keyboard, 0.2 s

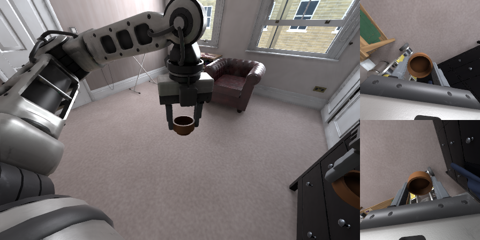R 295 216 94, 0 100 0, 64 0 -77, 57. L 9 211 259, 0 100 0, 99 0 17, 56. Base. Head 30 38. Camera 1316, 0 61 79, 100 0 0

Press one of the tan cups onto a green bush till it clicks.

R> x10 L> x10 B 23 1 4.4
